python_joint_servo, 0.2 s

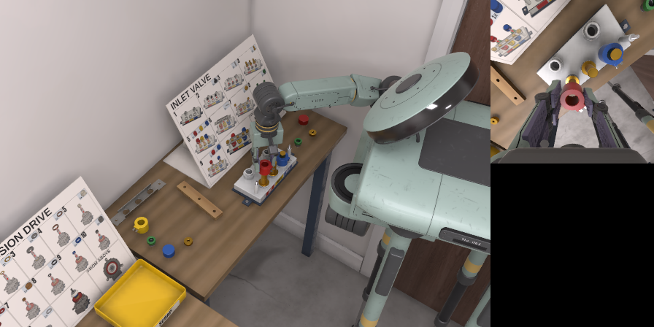R joints 97 103 -67 132 -64 98 -83, 510 -146 881, 0 0 -100, -84 -55 0, 36. Torso joints 549. Base. Camera 175 967 2178, 22 -63 -75, -94 -35 2
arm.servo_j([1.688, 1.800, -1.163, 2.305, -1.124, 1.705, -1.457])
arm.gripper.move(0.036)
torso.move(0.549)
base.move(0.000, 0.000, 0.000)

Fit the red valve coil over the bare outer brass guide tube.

arm.servo_j([1.691, 1.795, -1.169, 2.314, -1.131, 1.700, -1.453])
arm.gripper.move(0.024)
